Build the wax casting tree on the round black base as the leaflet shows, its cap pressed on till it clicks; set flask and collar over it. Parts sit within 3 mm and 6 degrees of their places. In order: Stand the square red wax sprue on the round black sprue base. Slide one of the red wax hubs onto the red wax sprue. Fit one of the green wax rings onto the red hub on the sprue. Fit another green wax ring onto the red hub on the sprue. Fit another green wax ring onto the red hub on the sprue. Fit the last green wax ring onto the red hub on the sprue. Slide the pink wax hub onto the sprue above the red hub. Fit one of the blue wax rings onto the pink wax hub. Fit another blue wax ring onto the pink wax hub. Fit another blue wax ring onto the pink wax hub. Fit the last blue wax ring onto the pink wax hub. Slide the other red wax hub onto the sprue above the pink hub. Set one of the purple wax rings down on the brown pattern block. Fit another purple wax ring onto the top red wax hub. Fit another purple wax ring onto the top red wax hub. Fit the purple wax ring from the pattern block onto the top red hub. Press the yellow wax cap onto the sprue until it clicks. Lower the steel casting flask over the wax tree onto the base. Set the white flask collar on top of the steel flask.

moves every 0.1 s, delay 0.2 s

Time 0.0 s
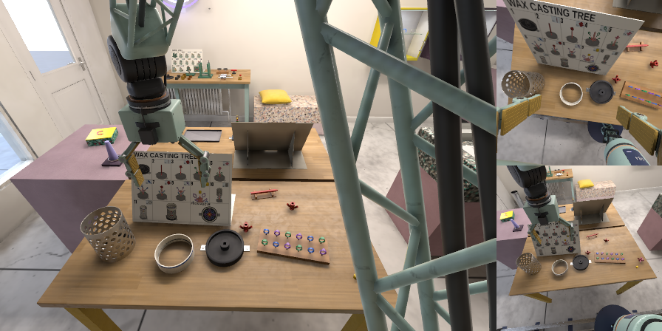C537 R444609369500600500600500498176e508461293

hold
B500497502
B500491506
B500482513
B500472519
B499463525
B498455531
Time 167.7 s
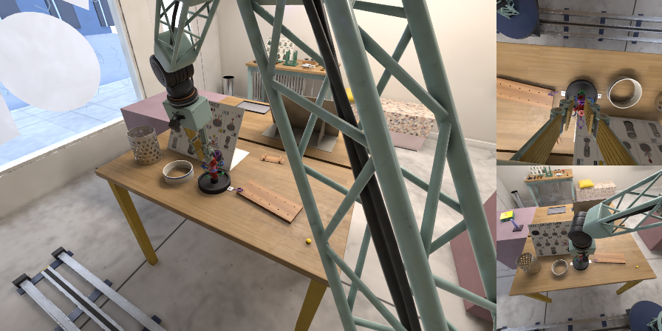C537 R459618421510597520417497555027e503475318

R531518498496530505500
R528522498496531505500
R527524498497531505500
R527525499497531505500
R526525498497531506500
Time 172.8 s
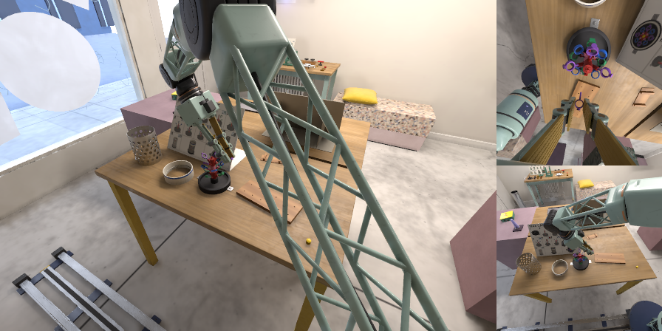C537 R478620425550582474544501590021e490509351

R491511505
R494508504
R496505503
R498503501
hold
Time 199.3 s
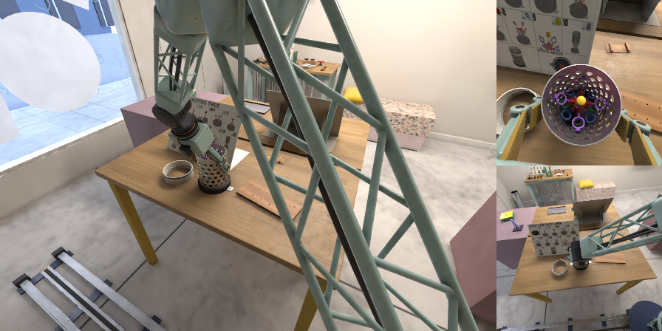C537 R461640433520590538588500453132e493485327

R500499500
R500490500
R500478500
R500461499
R500450499
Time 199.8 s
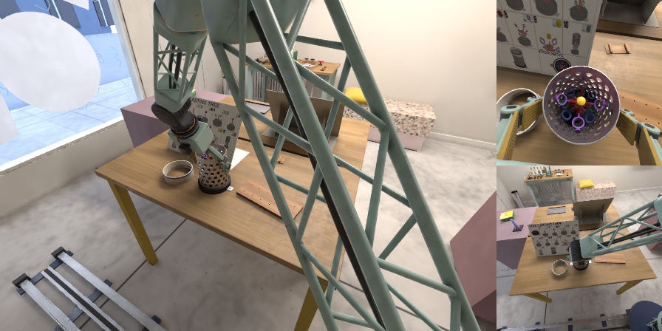C537 R462638433520590538588500453143e494485327

R498447500499502500500
R494455500498504501500
R481474500497508503500
R467489500496511504515
R452505501494516506500
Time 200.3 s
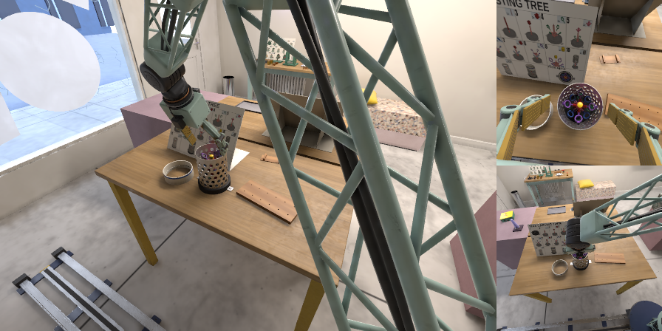C537 R459613432519591536586502450143e500476318

R444514500492521509500
R445520503491522510500
R453524507492521510500
R463531514492520510500
R471538521493520511500
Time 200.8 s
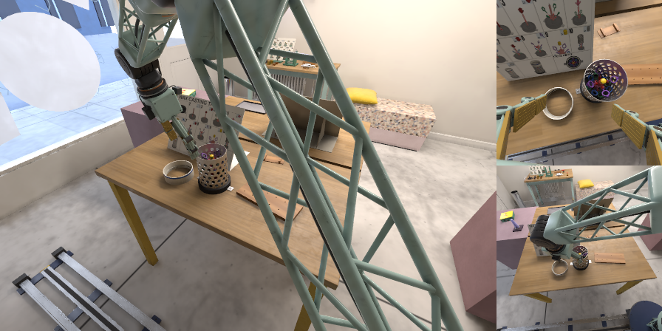C537 R434617433516597518564504423158e487489328

R479546528493519511500
R484547528494517511500
R488541523496512509500
R492531516498508506500
R496521508
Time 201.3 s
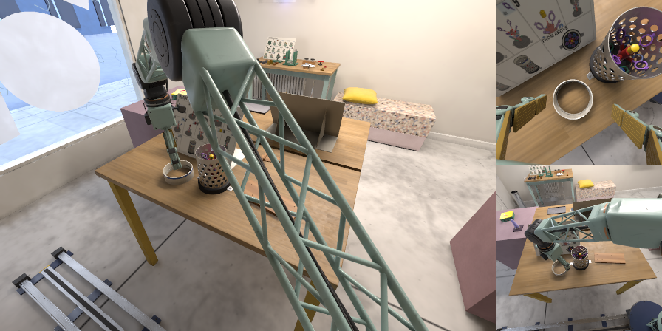C537 R421637444504600501533499406158e479514348

R499516504
R500509500
R500507500
hold
hold
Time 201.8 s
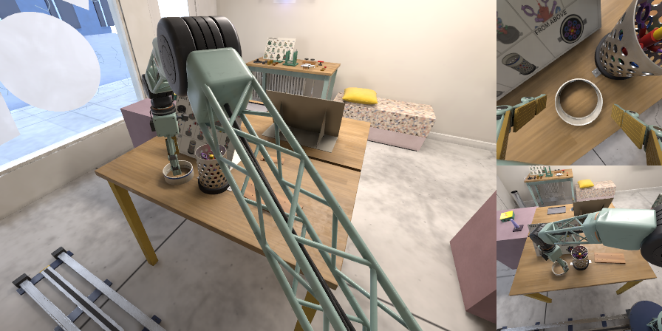C537 R420646448501600499529499404158e479522354

hold
hold
hold
R500509500
R500517500500500500486
R499523500
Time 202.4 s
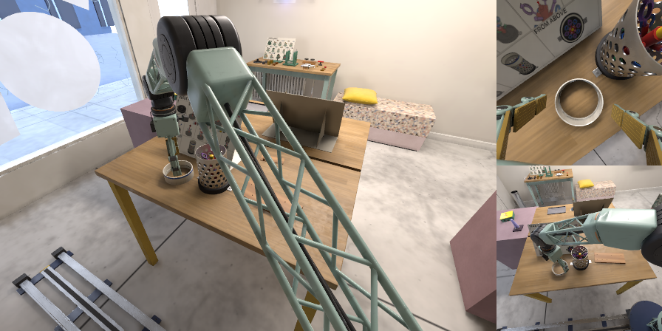C537 R419647448500600500529500404158e479522354

R500522500
R500517500
R500511501
R500504501
R500502500
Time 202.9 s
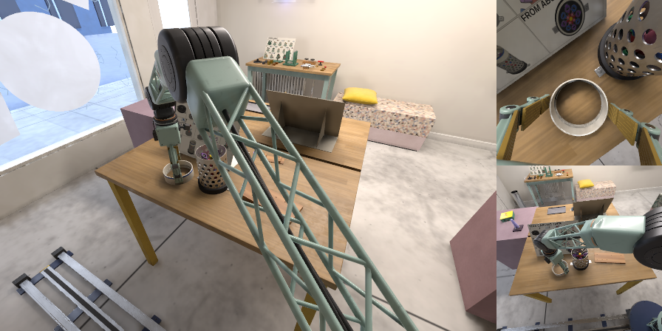C537 R420657448501600500529499404144e477526356

hold
R500500500500500501460
R500500500500500500460
R500500500500500500460
hold
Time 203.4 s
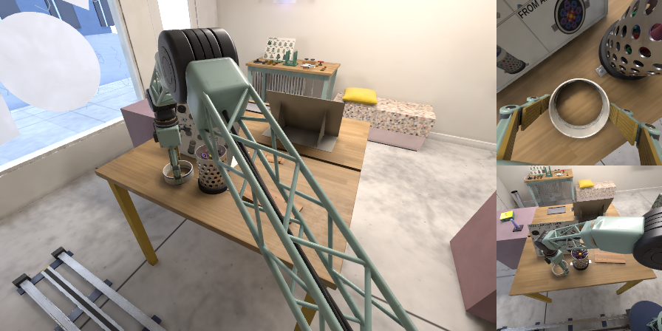C537 R419658448500600500529500404143e477526357

hold
R500500500500500500460
R500500500500500500490
R500500500500500500490
R500500500500500500490
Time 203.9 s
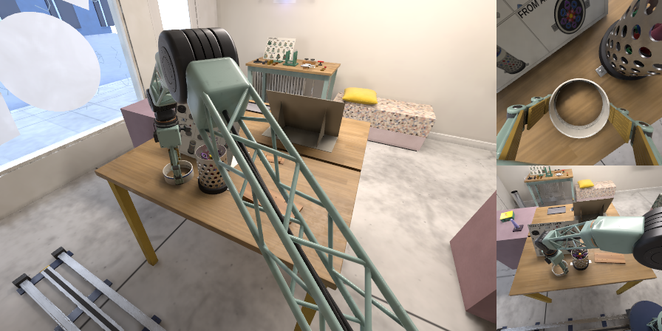C537 R419658448500600500529500404131e477526357

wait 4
R500491500
R500480500
R500463500
R500451500
R500441500
R501438500
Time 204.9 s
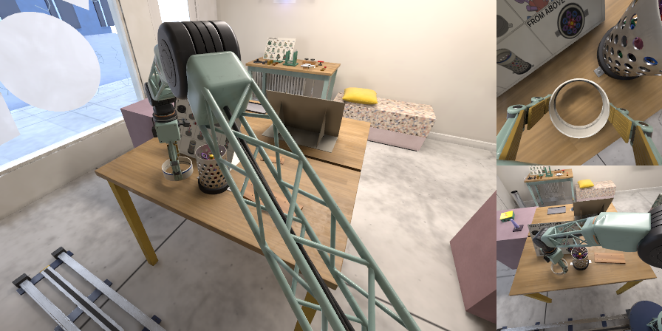C537 R419650448500600501529501404131e479522354

R504443499
R509450497
R517459495
R526464493
R537470490
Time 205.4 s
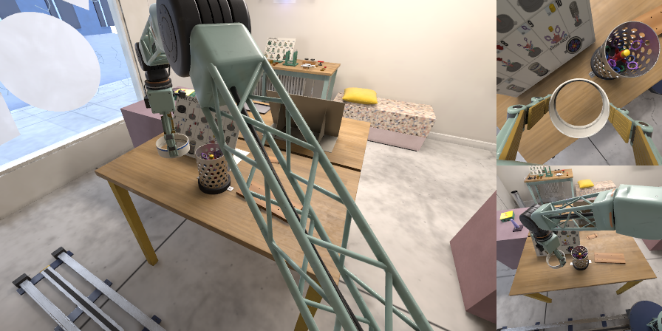C537 R421620447500600501529501404131e483511349

R547476487
R555485485
R559492483
R556498484
R548501486
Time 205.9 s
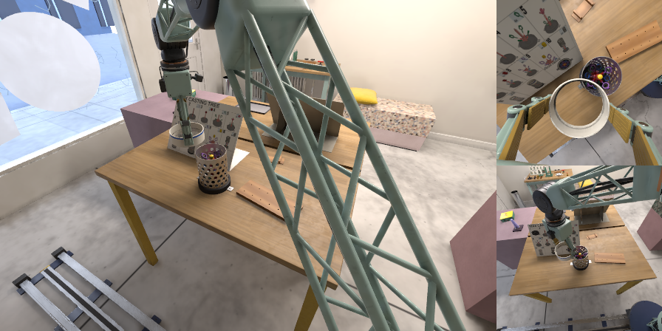C537 R442605442499600501529502404131e498493340

R533508491
R520514495
R509515498
R502512499
R499507500
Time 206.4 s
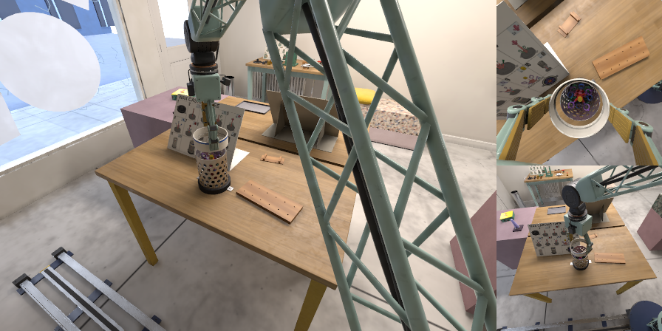C537 R464608435499600500529501404131e510483333

R499506500
R500503500
hold
hold
hold
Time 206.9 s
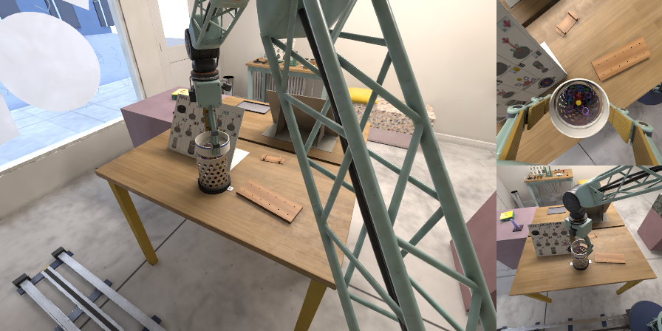C537 R465612435500600500529500404131e510484335

hold
R497501499
R494503498
R493505498
R495505498
R497505499
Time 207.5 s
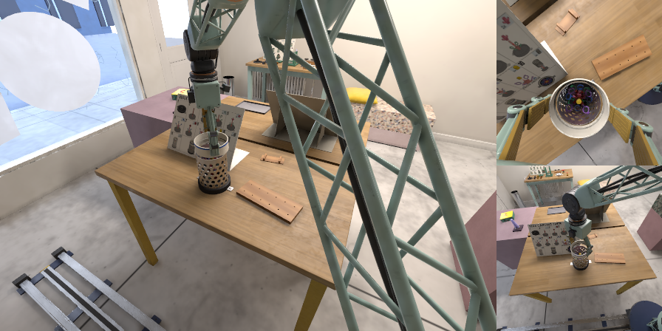C537 R463613435500600500529500404131e509484335

R499505500
R500505501
R501504500
R500503500
R500501500
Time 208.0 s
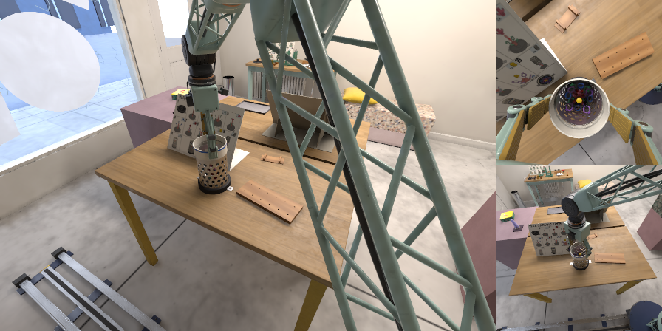C537 R462616434500600500529500404131e508485335

hold
hold
R500502500
R500504500
R500505500
R500504500
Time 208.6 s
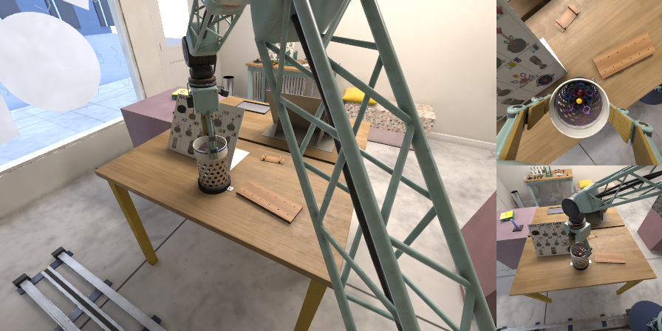C537 R462617434500600500529500404131e508486336

hold
R500502500500500500519
hold
hold
hold
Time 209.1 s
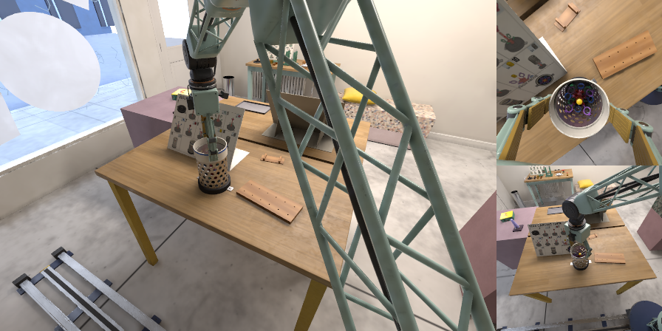C537 R462618434500600500529500404131e507486336

hold
hold
R500498500
R500489500
R500478499
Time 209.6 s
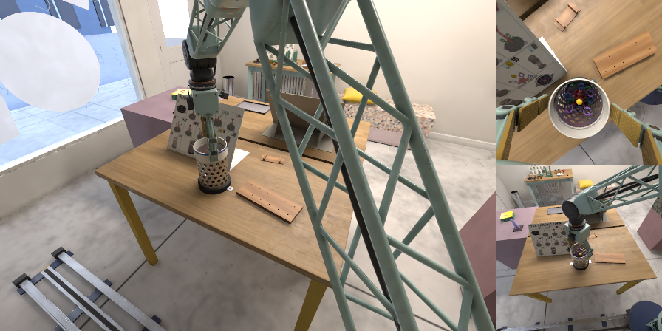C537 R462619434500600500529500404150e507486336

R501463498
R502454495
R507455485
R511463476
R511473475
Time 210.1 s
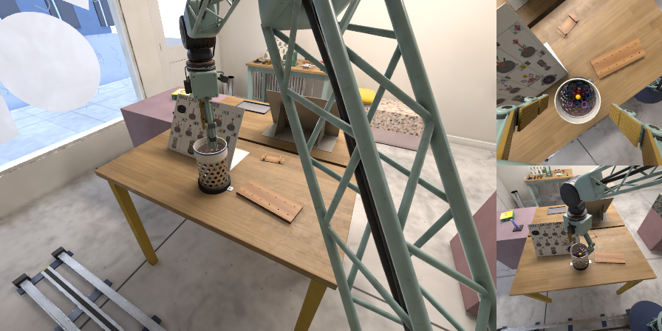C537 R463602432500600501529501404150e510481331

R509483480
R505493489
hold
R500501500
hold
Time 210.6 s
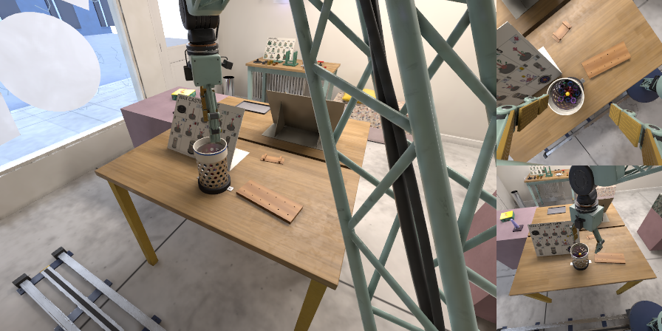C537 R467591423500600501529501404150e515472320

hold
hold
hold
hold
hold
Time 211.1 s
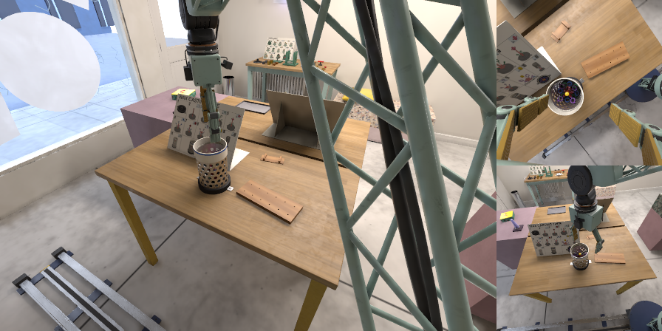C537 R468591423500600500529500404150e515472320

hold
hold
hold
hold
hold
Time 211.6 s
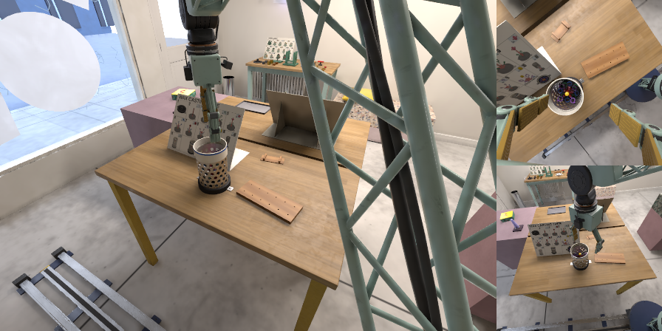C537 R468591423500600500529500404150e515472320

done
